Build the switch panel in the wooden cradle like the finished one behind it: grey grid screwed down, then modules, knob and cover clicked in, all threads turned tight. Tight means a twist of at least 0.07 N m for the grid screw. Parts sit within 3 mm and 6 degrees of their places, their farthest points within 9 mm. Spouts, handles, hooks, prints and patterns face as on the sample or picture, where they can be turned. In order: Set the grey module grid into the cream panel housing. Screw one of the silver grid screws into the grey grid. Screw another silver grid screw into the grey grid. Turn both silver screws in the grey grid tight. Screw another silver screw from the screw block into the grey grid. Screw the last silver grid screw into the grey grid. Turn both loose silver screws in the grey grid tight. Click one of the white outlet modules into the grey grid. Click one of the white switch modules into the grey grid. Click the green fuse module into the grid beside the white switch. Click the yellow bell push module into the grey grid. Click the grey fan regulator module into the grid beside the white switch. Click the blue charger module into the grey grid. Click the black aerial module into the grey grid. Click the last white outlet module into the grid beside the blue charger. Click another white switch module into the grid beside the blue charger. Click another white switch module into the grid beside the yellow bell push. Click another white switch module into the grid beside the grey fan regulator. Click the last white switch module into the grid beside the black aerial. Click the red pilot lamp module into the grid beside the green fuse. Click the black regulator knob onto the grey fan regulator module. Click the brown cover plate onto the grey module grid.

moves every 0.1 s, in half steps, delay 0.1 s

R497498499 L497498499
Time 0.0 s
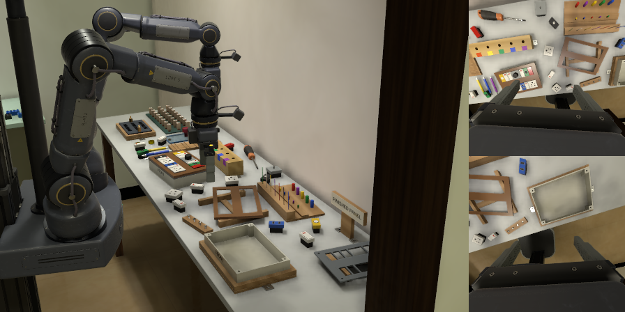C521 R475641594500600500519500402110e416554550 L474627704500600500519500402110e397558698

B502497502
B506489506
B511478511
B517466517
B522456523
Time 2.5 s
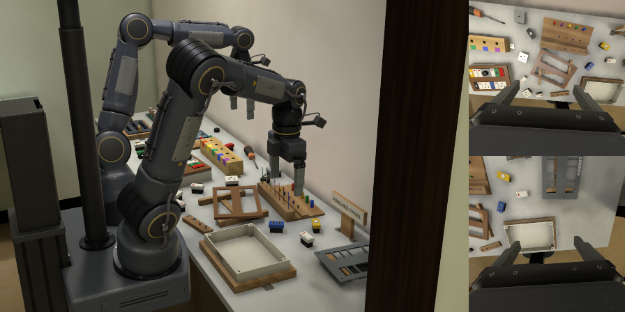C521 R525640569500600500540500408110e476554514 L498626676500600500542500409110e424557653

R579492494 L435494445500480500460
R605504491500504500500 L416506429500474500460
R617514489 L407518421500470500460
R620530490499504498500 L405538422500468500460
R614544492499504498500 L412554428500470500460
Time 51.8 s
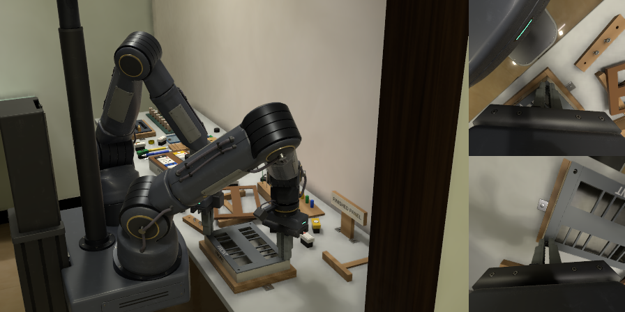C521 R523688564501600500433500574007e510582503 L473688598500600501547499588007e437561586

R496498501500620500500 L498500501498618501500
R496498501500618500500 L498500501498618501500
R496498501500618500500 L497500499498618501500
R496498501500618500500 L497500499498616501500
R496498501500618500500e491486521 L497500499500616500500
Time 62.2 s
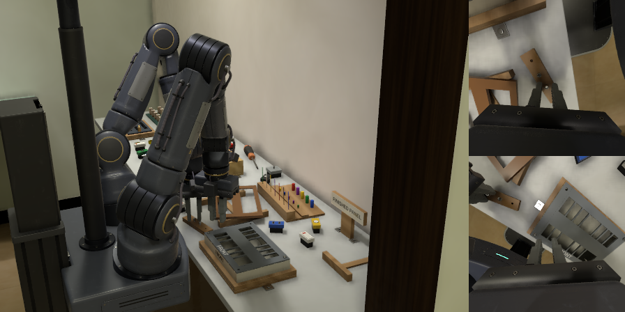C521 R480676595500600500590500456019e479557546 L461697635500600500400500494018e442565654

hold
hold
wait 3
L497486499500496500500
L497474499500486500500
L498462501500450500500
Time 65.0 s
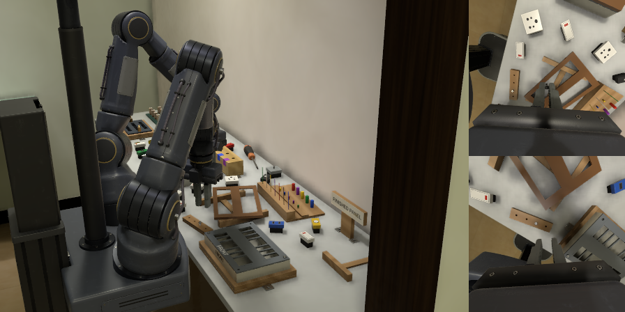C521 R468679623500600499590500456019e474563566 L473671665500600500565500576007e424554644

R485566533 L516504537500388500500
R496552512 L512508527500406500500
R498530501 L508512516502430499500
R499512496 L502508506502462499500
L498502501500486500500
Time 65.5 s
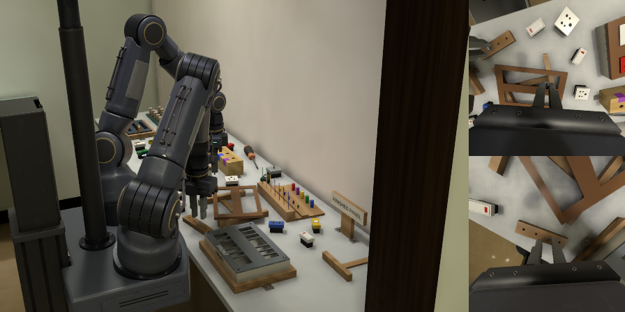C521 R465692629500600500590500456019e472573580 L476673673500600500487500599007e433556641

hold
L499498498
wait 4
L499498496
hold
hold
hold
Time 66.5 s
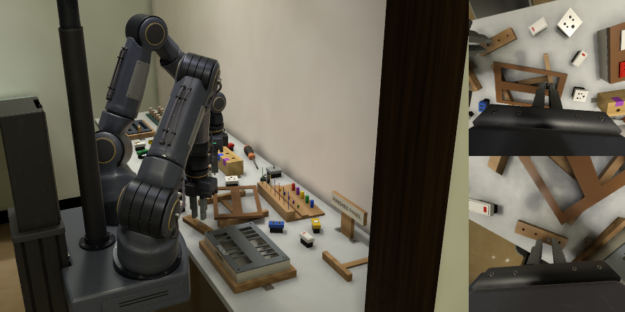C521 R465692629500600500590500456019e472573580 L476673673500600500485500599007e434556641

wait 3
R501506497
R503514497
R502516495
R501514497
R499510498
R499508498
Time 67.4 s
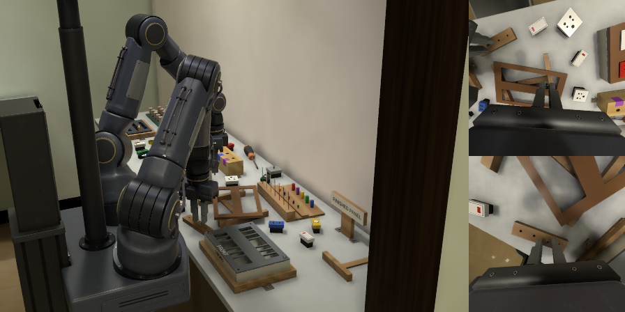C521 R465695629500600500590500456019e472574582 L476673673500600500485500599007e434556641

hold
hold
hold
R499498498500500500481
hold
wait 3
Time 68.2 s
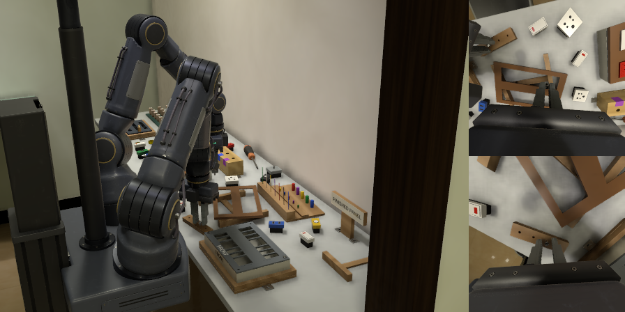C521 R465696629500600500590500456019e472575583 L476673673500600500485500599007e434556641

hold
hold
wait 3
R499486498
R500472496500494500500
R503450486500464500500
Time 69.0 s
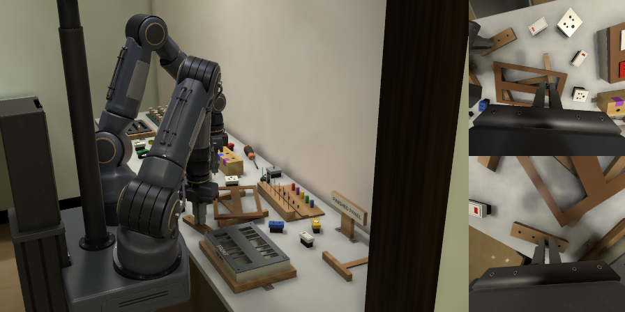C521 R465696629500600500590500456007e472575582 L476673673500600500485500599007e434556641

R509436471500430500500 L499496496
R518436444500406500500 L502490489
R525448425500400500500 L508484476
R529462412500396500500 L521486452
R532474407500394500500 L531490427
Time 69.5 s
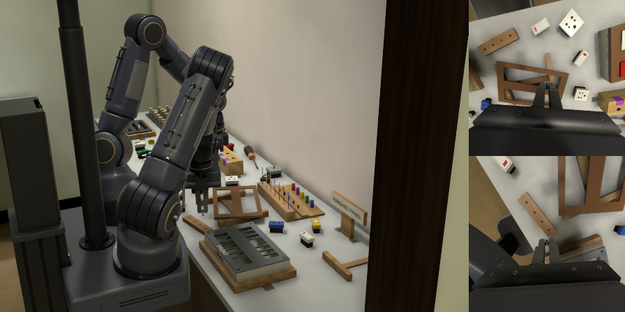C521 R469682619500600500599500517007e481566566 L477672671500600500485500599007e433555640

R533484405500394500500 L539496404e525498435
R534486402500390500500 L544498388e541502404
R534490402500392500500 L546498383e544508383
R534494402499392498500 L548498382e540516372
R533498405499394498500 L548502386e535530370
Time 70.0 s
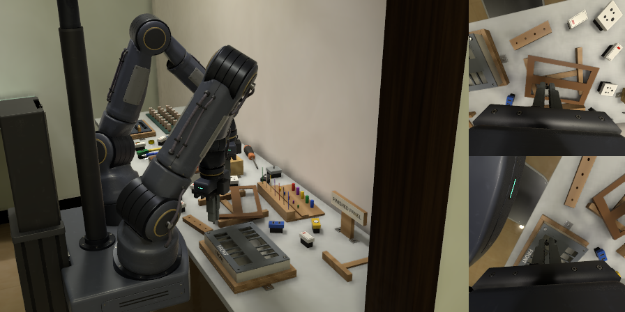C521 R478677594500600501541499591007e493563540 L487671646500600500485500599007e440555620

R532498403497392499500 L549508386e530538374
R532498403498392501500 L547516391e525544388
R531500405500392500500 L542526399e523550402
R531502410500396500500 L530536425e524548427
R530504414499402498500 L518544451
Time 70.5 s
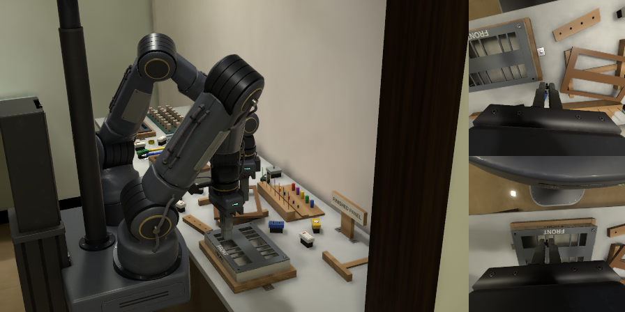C521 R488677569500600501448499586007e493563514 L500674618500600500485500599007e447565589

R525512429497412499500 L509540478
R518522444498426501500 L502528495
R511526466500448500500 L498516501
R503524486500476500500
R497514499
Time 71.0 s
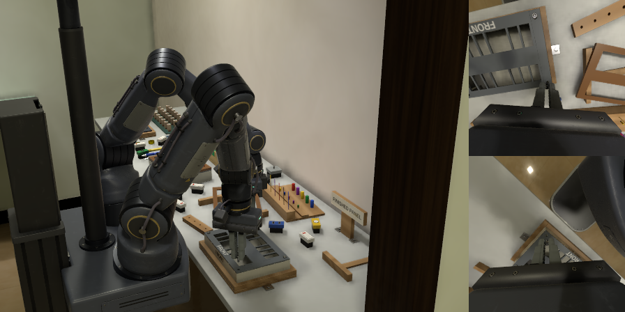C521 R494681552500600500405500531007e489564500 L503683611500600500485500599007e452571583

R498504501499498498500
hold
R498498501500500500500
hold
hold
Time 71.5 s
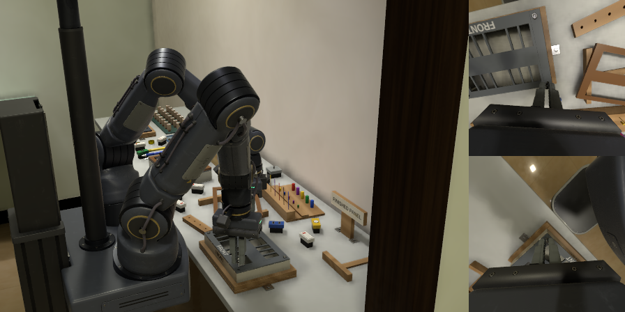C521 R494683551500600500404500527007e491565500 L503683611500600500485500599007e452571583

hold
hold
R497498503 L499500503
L498500505
R497498503
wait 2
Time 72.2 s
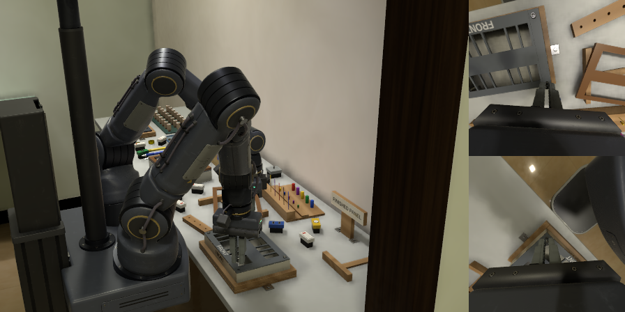C521 R494683552500600500404500528007e491565500 L503683611500600500485500599007e453571583

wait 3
R498502501 L498500501
R497504499 L498504501
R497508499 L498508501
R498510501 L498508501
R498510501 L498510501
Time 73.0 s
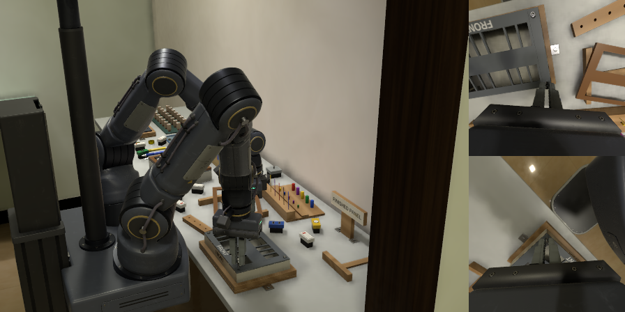C521 R494684552500600500404500528007e492566501 L503684611500600500485500599007e453571583

R498510501 L498510501
R496508501 L498508501
R496508501 L498506501
L498504501
hold
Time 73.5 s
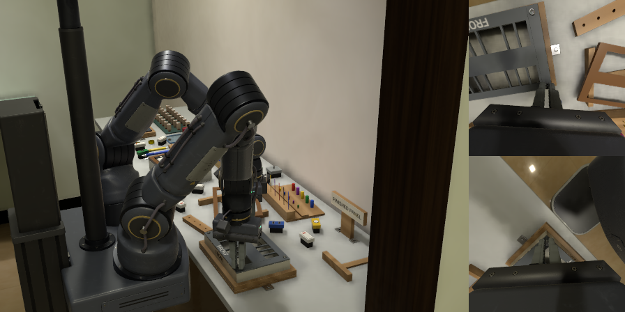C521 R494687552500600500404500528007e495568502 L503687611500600500485500599007e455573584

hold
hold
R499502503 L498502501
R499504503 L498504501
R499504503 L498504501
R499504503500508500500e508508497 L498504501500508500500
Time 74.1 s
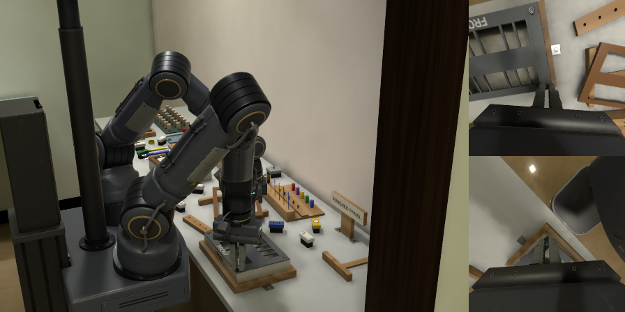C521 R494688551500600500404500528007e496568502 L503688611500600500485500599007e455573584

R497502503502550499500e503502503 L498502501500548500500
R497502503501594497500 L498502501500594500500
R497502503500616500500 L498502501500616500500
R499502503500620500500 L497502499498620501500
R499502503500626500500 L497502499498624501500
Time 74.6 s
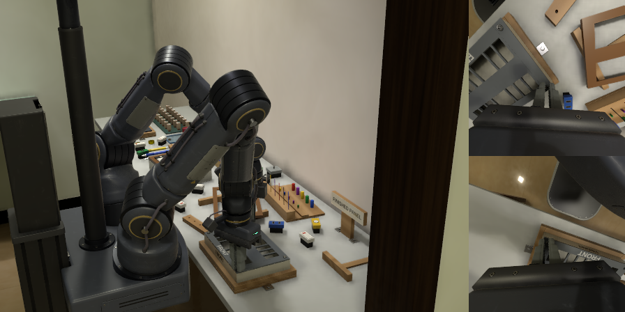C521 R494688551500600500432500573007e496567504 L503688611500600501539500592007e456570590

R499502503500624500500 L497502499498624501500
R499502503500624500500 L496502500498624501500
R498502501500624500500 L496502500498622501500
R498502501499622498500 L496502500498620501500
R498502501500622500500 L496502500498620501500
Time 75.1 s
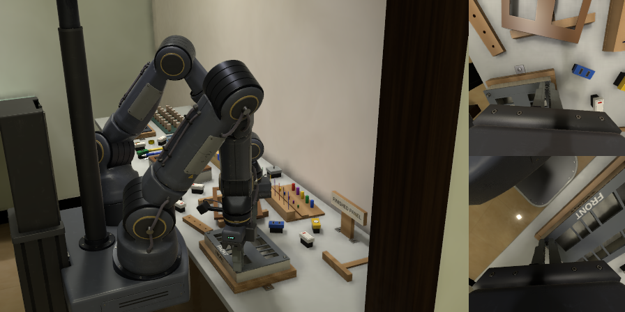C521 R494688552500600500537500593007e493564509 L503688611500600501600500505007e457566605

R498502501500622500500 L494502500499622503500
R498502501500624500500e494494517 L494502500499624503500
R498502501500624500500 L494502502499624503500
R498502501500622500500 L494502502499622503500
R496502501500622500500 L494502502501622502500
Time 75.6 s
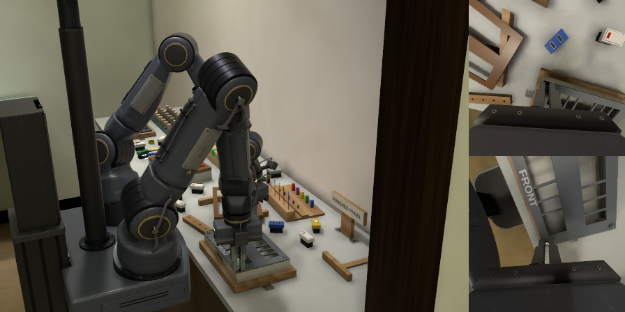C521 R494688552500600500600500510007e490561514 L503688611500600500550500413007e458566619

R496502501500626500500 L494502502501624502500
R496502501500622500500 L495502504501620502500
R496502501500624500500 L495502504500624500500
R496502501500622500500 L495502504500620500500
R496502501500622500500 L495502504500620500500
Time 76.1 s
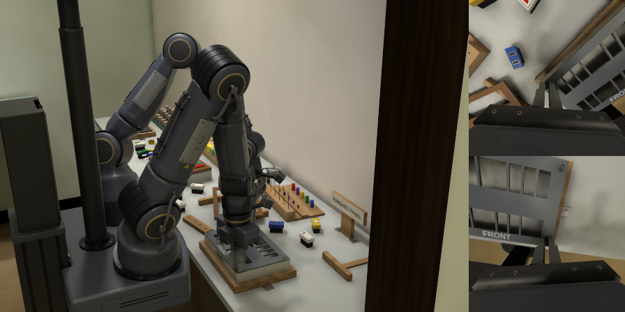C521 R494688552500600500553500415007e486558520 L503688611500600500445500417007e459568632

R496502501500622500500 L498502505500622500500
R496502501502622499500e490494525 L498502505500622500500
R496502501502624499500 L498502505500624500500
R496502501502626499500 L500502504500624500500
R496502501500622500500 L500502504500620500500
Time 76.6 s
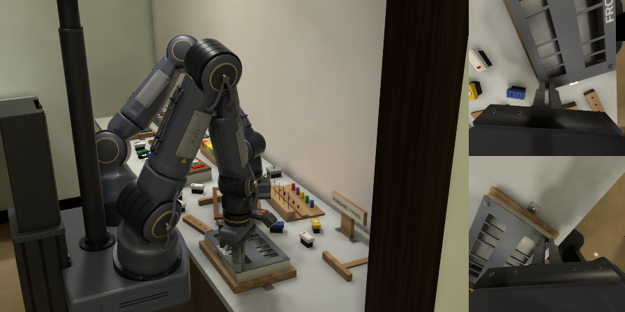C521 R494688551500600500448500414007e483556526 L503688611500600500401500512007e460573644

R496502501500622500500 L500500504500620500500
R496502501502624499500 L500500504500624500500
R496502501502624499500 L499502503502622499500
R496502501500622500500 L499500503502620499500
R496502501500624500500e474500557 L499500503500624500500
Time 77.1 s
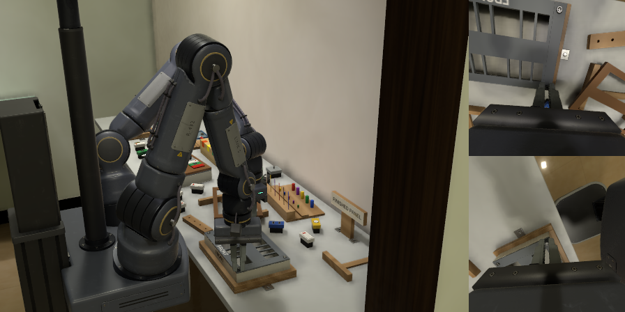C521 R494688551500600500400500507007e478554535 L503688611500600500464500593007e461579654

R496502501500624500500e467502572 L499500503500624500500
R496502501499616498500e465506579 L498500501500616500500
R497500503499574498500 L499500503500574500500
R499500503500530500500
L498500501500504500500
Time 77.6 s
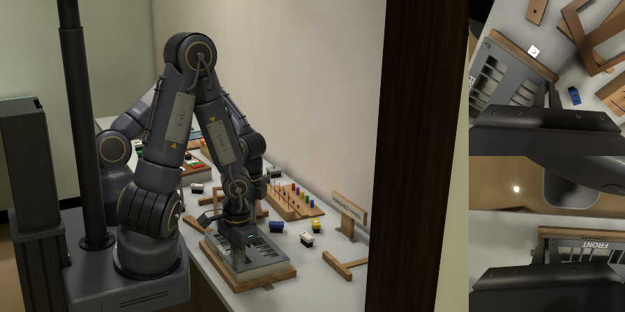C521 R494688552500600500449500586007e470555550 L503688611500600500558500582007e462585661

hold
R498500501502500499510 L500500500500500500510
R498500501502500499507 L498500501500500500507
hold
hold
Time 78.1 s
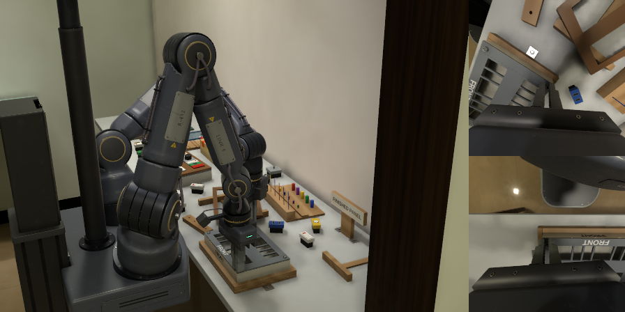C521 R494688552500600500452500587007e470555550 L503688611500600500560500580007e462585661

L500500500
R498500501
R498500501500492500500 L497500499500492500500
R497500499500452500500 L497498499500450500500
R497498499500406500500 L497498499500406500500
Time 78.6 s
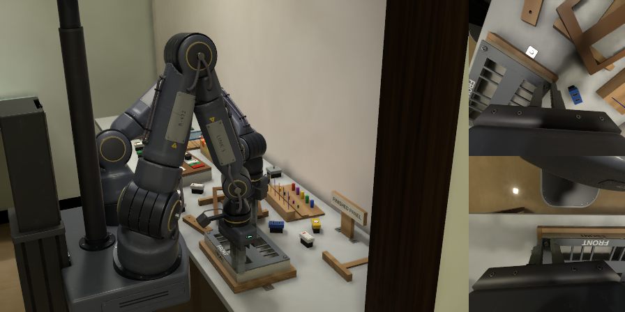C521 R494688552500600500450500586014e471555550 L503688611500600500558500581014e462585661

R497498499500384500500 L497498499502384499500
R498498501500380500500 L497500499502380499500
R500500500500378500500 L498498501500376500500
R500500500500380500500 L498498501500380500500
R497498499500380500500 L498498501502378499500
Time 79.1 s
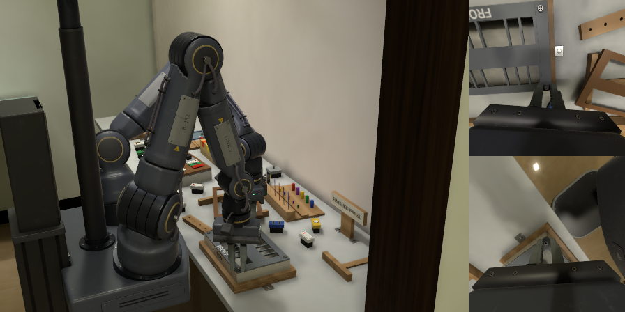C521 R494688552500600500400500506014e474554542 L503688611500600500464500593014e461579653

R497498499500380500500 L497500499502380499500
R497498499500378500500 L497500499500376500500
R500500500500380500500 L498498501500378500500
R498500501500382500500 L498498501502380499500
R497498499500378500500 L497498499502378499500
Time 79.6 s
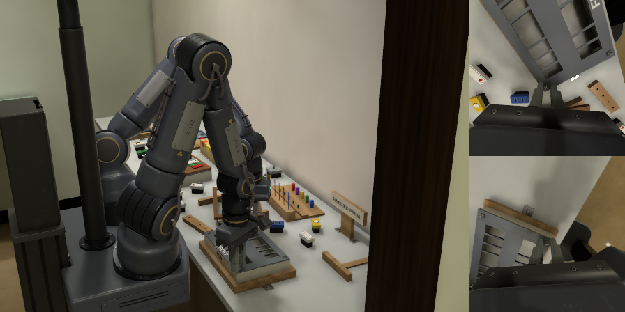C521 R494688552500600500449500414014e479555534 L503688611500600500401500510014e460573644

R497498499500376500500 L497500499500378500500
R499498498500380500500 L498500501500380500500
R500500500500378500500 L498498501500376500500
R498500501498382501500 L497498499502380499500
R498500501500380500500 L497498499502380499500
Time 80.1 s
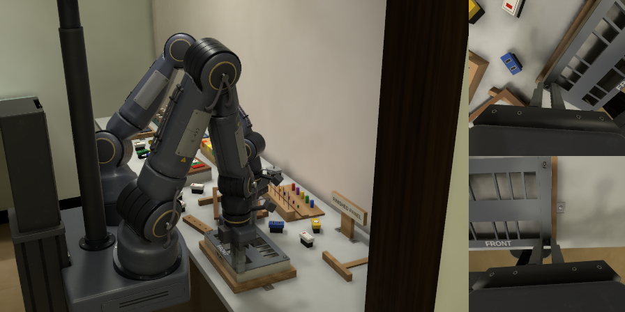C521 R494688552500600500555500416014e483556526 L503688611500600500447500415014e459568632

R498498501500378500500 L497500499500378500500
R497498499500378500500 L498500501500378500500
R498498501500380500500 L498498501500380500500
R498500501500380500500 L497498499500380500500
R498500501500380500500 L497498499500380500500
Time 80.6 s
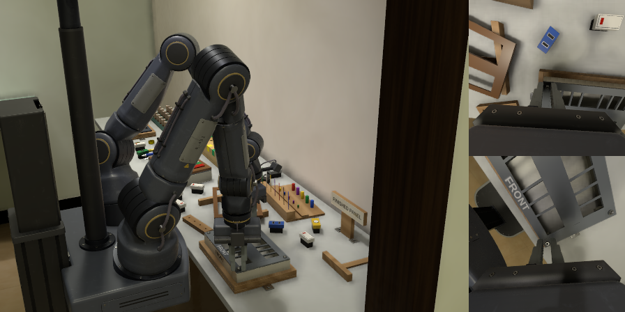C521 R494688552500600500599500511014e487559519 L503688611500600500552500414014e458566620

R498498501500376500500 L498500501500378500500
R498498501500378500500 L498500501502378499500
R498498501500378500500 L498498501502378499500
R497500499500380500500 L497498499500382500500
R497498499500378500500 L498498501500380500500
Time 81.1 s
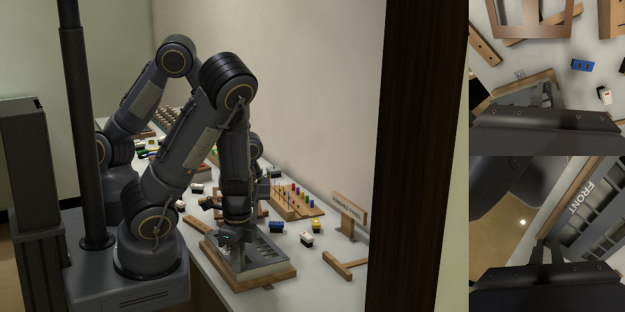C521 R494688552500600500535500594014e491561513 L503688611500600500600500508014e457566606

R498498501500378500500 L498500501500378500500
R498498501502380499500 L498500501500380500500
R498500501502376499500 L498500501500378500500
R498500501500376500500 L498498501502378499500
R498498501500388500486 L498498501502388499486
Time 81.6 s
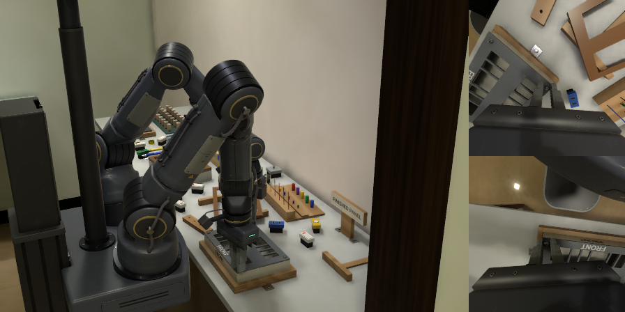C521 R494688552500600500432500573014e493564508 L503688611500600499538500593014e456570591

R498498501500428500500 L498498501500428500500
hold
L498500501500496500500
hold
hold
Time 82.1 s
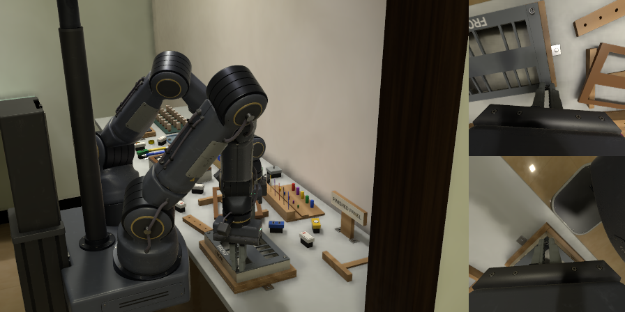C521 R494688552500600500404500528008e495566506 L503688611500600500485500599008e455573584

hold
hold
R498498501500548500500 L496500501500550500500
R498498501500598500500 L496500501500598500500
R496498501500620500500 L496500501500620500500
R496498501500620500500 L496500501500622500500
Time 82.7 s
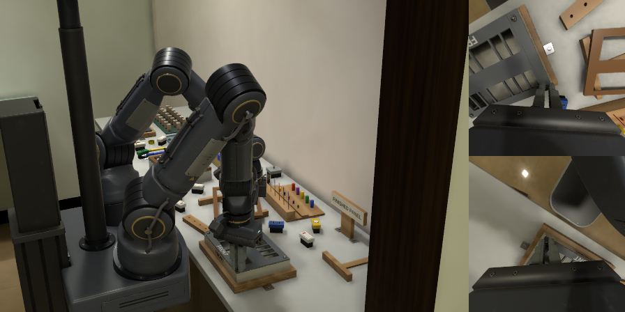C521 R494688552500600500419500558007e494565507 L503688611500600500519500598007e456571588

R496498501500622500500e492492514 L498500501498622501500
R496498501500622500500 L498500501498622501500
R496498501500622500500 L498500501498622501500
R496498501500622500500 L498500501498620501500
R496498501500622500500 L498500501498620501500
